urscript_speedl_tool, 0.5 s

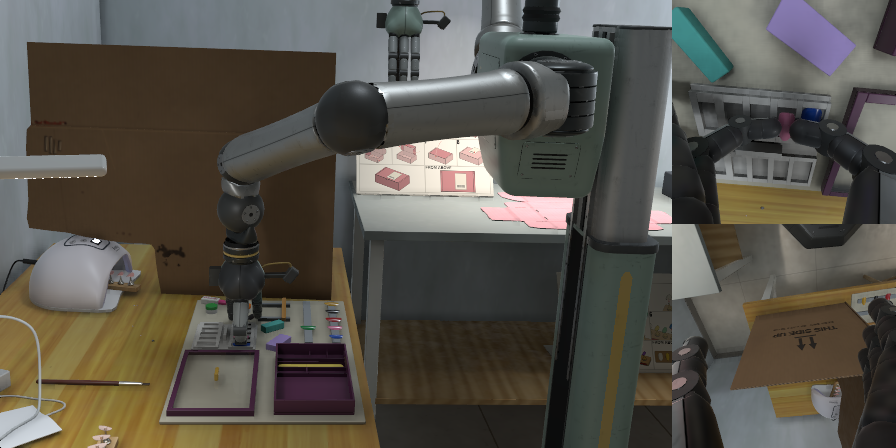R 143 132 1674, 0 100 0, -2 0 -100, 126, tips 0 -75 145, 23 74 147, 0 74 147, -23 74 147. L -144 551 1237, 1 100 4, 6 4 -100, 5, tips 0 13 128, 23 -94 136, 0 -10 130, -23 -91 138. Base. Camera 565, 1 27 96, 100 -3 0

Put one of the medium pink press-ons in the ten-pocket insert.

speedl(in_tool([0.000, 0.000, 0.000, 0.00, 0.00, 0.00]), a=5) # right
rq_move(0) # right
set_thumb([0.000, 0.000, 0.000]) # right
set_index([0.000, 0.000, 0.000]) # right
set_middle([0.000, 0.000, 0.000]) # right
set_ring([0.000, 0.000, 0.000]) # right
speedl(in_tool([0.000, 0.000, 0.000, 0.00, 0.00, 0.00]), a=5) # left
rq_move(239) # left
set_thumb([0.000, 0.002, 0.000]) # left
set_index([0.000, 0.001, 0.003]) # left
set_middle([0.000, -0.006, 0.002]) # left
set_ring([0.000, 0.000, 0.000]) # left
set_base([0.000, 0.000, 0.000])
